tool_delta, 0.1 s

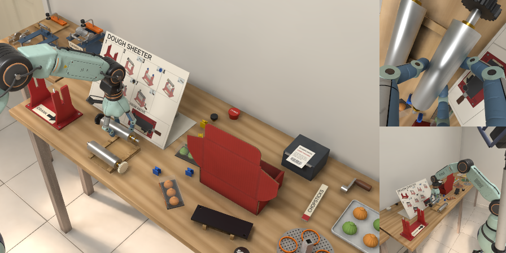R -253 1132 1195, 0 100 1, 65 -1 76, 52, tips 0 -32 147, 30 18 150, -29 18 150. Base. Camera 2076, 0 69 73, 100 0 0

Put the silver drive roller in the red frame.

R529491459500500500485t500515494i499496499m501496499
